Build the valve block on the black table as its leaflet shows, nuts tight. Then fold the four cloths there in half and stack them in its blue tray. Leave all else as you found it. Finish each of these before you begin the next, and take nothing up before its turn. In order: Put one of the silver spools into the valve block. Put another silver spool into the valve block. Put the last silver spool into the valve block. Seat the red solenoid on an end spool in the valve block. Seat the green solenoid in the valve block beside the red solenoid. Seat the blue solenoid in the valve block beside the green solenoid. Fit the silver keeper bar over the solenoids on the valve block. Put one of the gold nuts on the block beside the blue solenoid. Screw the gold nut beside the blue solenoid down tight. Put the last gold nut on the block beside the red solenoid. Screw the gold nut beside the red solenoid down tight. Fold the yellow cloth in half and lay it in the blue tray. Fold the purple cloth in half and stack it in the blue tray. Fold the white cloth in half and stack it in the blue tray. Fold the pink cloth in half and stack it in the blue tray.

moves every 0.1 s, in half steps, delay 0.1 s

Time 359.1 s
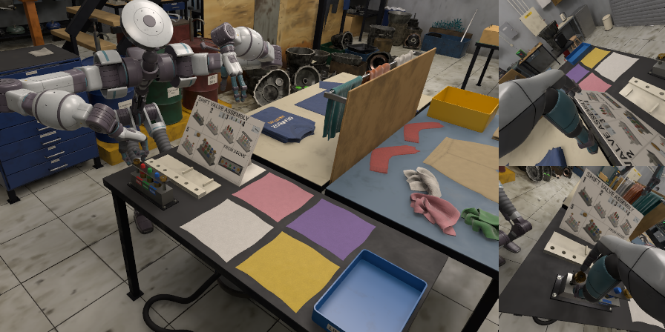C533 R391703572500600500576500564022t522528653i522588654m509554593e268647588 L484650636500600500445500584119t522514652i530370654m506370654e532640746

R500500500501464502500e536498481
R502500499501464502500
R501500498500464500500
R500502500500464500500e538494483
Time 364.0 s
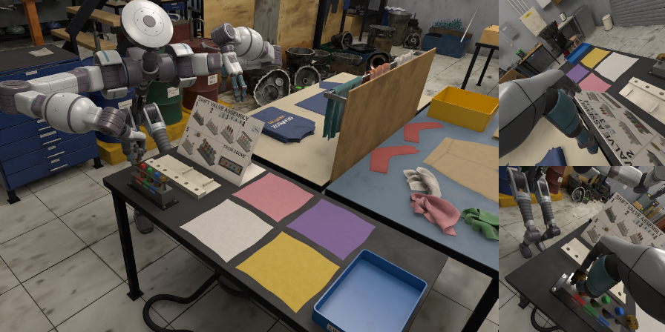C533 R391703572499600500549501587007t519541652i525581654m509556578e279646583 L484650636500600500445500584119t522514652i530370654m506370654e532640746

R501500498501526498500
R501500498500526500500
R501500498498524499500t510526490
R501500498498518499500
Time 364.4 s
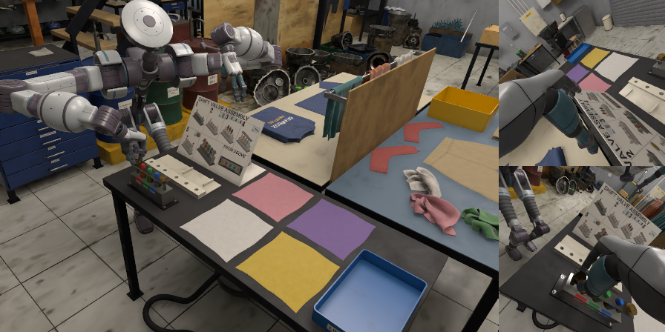C533 R391703572499600500563500578007t517542652i523581654m509556578e275646585 L483650636500600500445500584119t522514652i530370654m506370654e532640746

R501500498499514498500
R499500498501512498500
R499500498500510500500
R501500496500510500500t513526491i504476492
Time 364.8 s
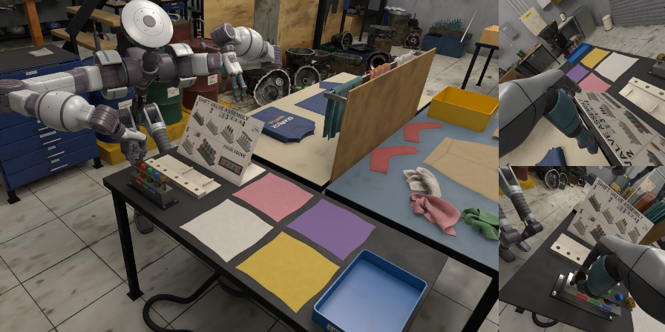C533 R391703572500600500570500572007t517542652i523581654m509556578e272647586 L483650636500600500445500584119t522514652i530370654m506370654e532640746

R501500496500510500500
R499500498500510500500
R499500498498510499500e490494508
R501500498498510499500
